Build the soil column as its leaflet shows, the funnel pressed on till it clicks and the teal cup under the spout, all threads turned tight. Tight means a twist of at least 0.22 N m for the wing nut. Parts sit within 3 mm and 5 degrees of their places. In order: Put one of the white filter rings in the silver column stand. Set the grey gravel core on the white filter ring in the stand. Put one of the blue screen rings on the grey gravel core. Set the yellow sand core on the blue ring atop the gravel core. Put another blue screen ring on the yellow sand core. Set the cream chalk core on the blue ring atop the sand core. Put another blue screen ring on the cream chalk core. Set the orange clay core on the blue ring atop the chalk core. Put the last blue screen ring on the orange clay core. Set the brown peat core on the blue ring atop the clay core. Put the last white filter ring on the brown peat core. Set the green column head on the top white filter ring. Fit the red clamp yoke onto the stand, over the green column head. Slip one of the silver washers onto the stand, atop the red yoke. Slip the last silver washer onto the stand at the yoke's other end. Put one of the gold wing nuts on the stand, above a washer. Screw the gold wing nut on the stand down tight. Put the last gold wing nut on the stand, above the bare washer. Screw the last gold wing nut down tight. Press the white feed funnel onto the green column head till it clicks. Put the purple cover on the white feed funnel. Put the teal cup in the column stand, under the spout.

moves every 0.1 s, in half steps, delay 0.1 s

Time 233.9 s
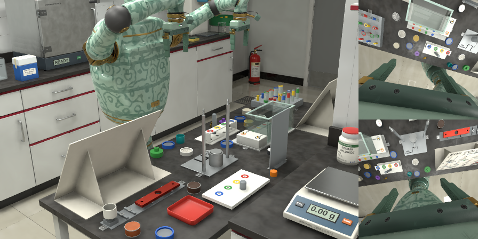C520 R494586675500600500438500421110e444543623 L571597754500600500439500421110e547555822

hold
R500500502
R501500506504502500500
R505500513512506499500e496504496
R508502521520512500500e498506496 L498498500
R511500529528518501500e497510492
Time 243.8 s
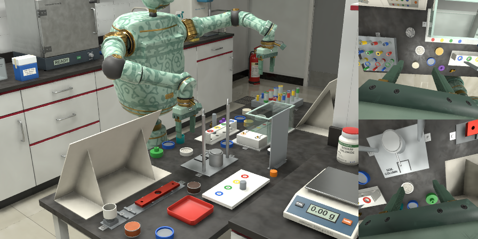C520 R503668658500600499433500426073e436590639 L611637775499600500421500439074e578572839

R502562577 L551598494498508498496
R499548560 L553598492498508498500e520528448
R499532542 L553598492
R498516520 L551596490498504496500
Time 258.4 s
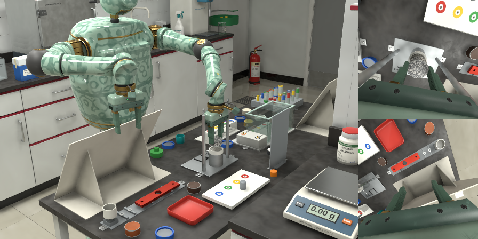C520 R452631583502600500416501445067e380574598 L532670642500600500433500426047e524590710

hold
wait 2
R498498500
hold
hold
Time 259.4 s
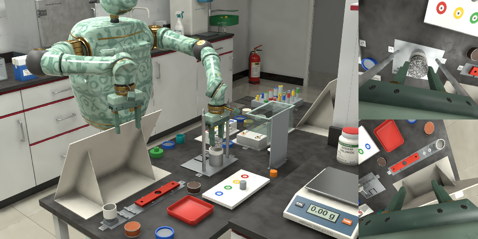C520 R452630583502600500416501445067e380574598 L532673642501600500433500426047e523591710

L498518502
L498516500
L500512500
hold
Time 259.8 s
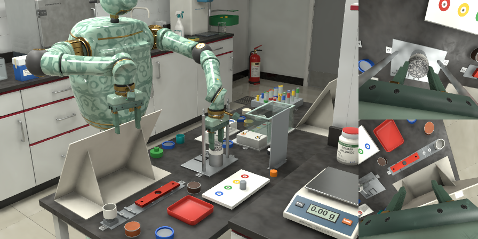C520 R452631583502600500416501445067e380574598 L532676642501600500433500426047e522594709

L500502502500498500500
Le496496496
hold
hold
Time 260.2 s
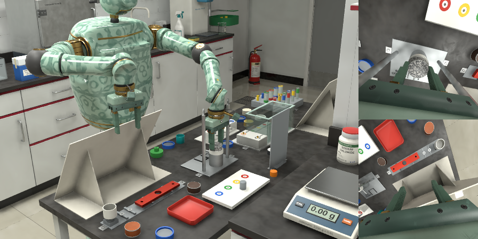C520 R452631583502600500416501445067e380574598 L532676642500600500433500425047e522593709

L500502502500500500514
hold
hold
hold
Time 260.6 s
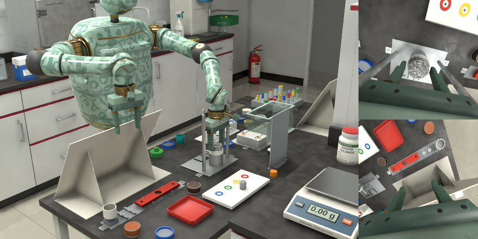C520 R452631583502600500416501445067e380574598 L532677643500600500433500425061e522594709

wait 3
L498480500
L498458502
L489448511
L475448523500500500503
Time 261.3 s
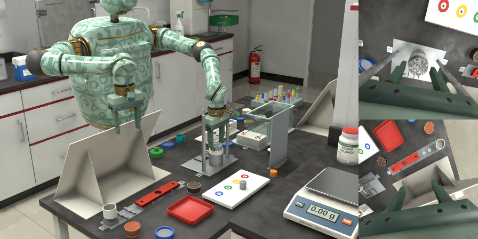C520 R452631583502600500416501445067e380574598 L532671643501600499433500425061e525588711

L462442538
L452438549e530428538
L459446564e529430545
L475458578
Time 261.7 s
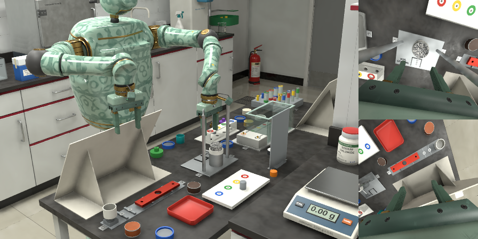C520 R452631583502600500416501445067e380574598 L524659651501600499433500426064e532574719

L498472590
L519486603502500502504
L533494604
L539500603
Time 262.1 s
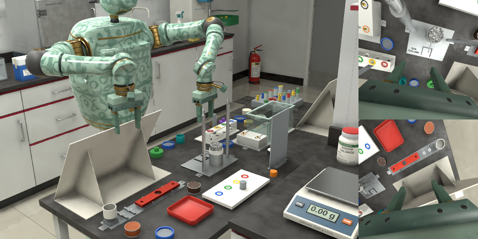C520 R452631583502600500416501445067e380574598 L525654670501600498433499426068e540567737

L545506602
L550510598
L550514598e519526605
L552516596502500500503e512534606
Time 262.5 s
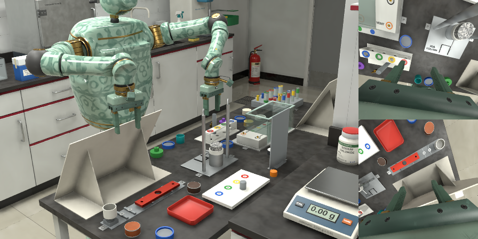C520 R452631583502600500416501445067e380574598 L535655691501600498433499426068e545569759

L552518596
R500498500 L550518594e495534600
L548522594e487536597
L550526594
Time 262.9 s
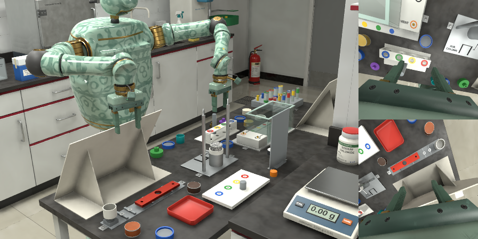C520 R452630583502600500416501445067e380573598 L545659711500600499433499426071e544577781

L548528594
L546530594
L546532592500500498500
L544532591e468528567
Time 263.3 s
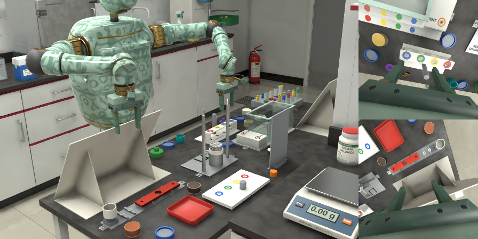C520 R452631583502600500416501445067e380573598 L556666732500600499433500426071e539581798

L542534591
L544536591
L544538591
L540540591
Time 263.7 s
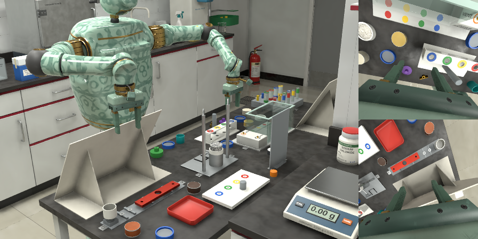C520 R452630583502600500416501445067e380574598 L565674751501600499433500426071e533586809

L539538587
L537538581
L529530566
L519520546
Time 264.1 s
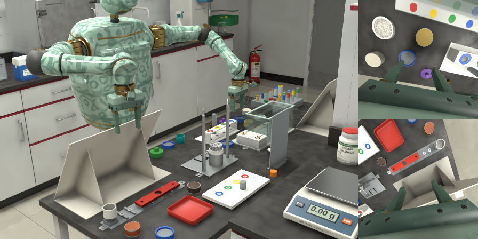C520 R452630583502600500416501445067e380574598 L573681767500600499433500426071e530587812

L510510523
hold
hold
hold
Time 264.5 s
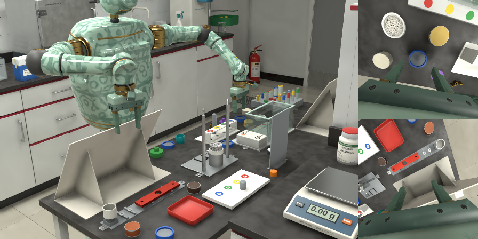C520 R452631583502600500416501445067e380574598 L576684774501600500433500426071e530587812

hold
hold
L498498498
hold
L498498500
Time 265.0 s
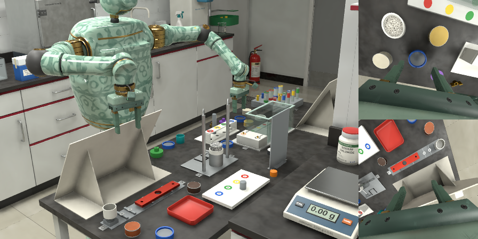C520 R452631583502600500416501445067e380574598 L575684773501600500433500426071e530587812

hold
hold
L504518500
L506536501
L506546501
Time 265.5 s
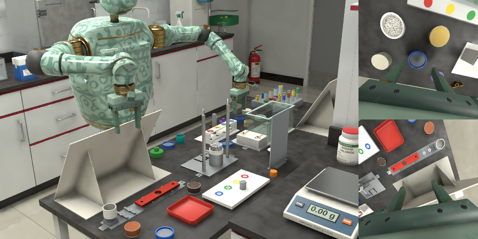C520 R452630583502600500416501445067e380574598 L576688773501600500433500426071e531588810

L504548500
L502540502
L500528502
L500514500
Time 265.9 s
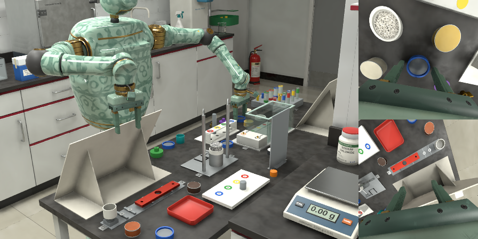C520 R452630583502600500416501445067e380574598 L577696774501600500433500426071e534591806

hold
hold
L500500500500500500472
hold
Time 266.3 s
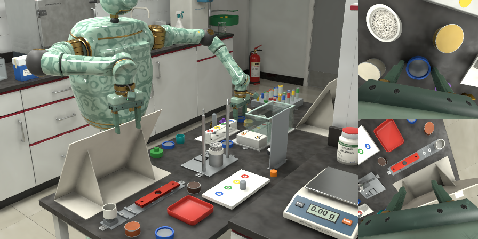C520 R452630583502600500416501445067e380574598 L577697773501600500433500426059e535592805

hold
hold
L498498502
hold
hold
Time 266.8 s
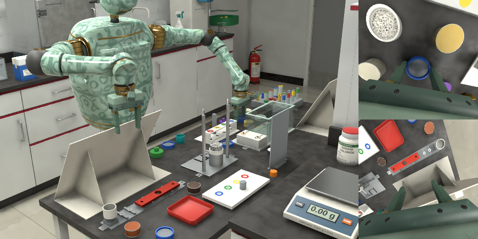C520 R452631583502600500416501445067e380574598 L577697774501600500433500426057e534592805

hold
L500478498
L497454494
L486434478
L474424459
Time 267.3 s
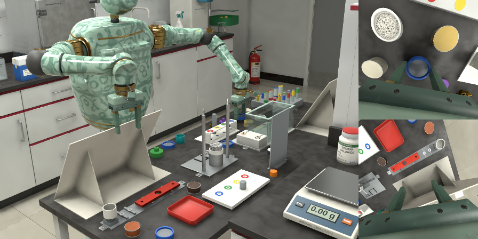C520 R452631583502600500416501445067e380574598 L576692773501600500433500426057e533590808

L466424442
L461428431
L458432425
L456434423
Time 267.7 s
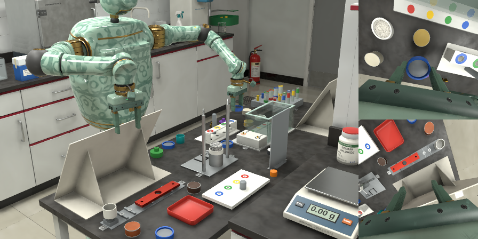C520 R452631583502600500416501445067e380574598 L569675760502600500433501426057e530586812

L454440423
L452444420
L453446416e529482457
L451452414
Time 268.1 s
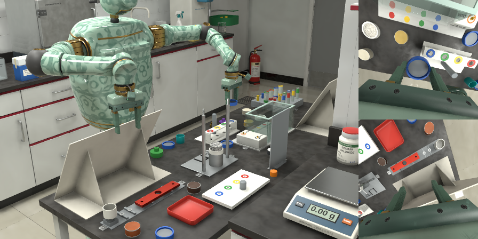C520 R452630583502600500416501445067e380574598 L559662743501600500433501425057e535584806

L451456414
L449462412
L450468410
L450472410
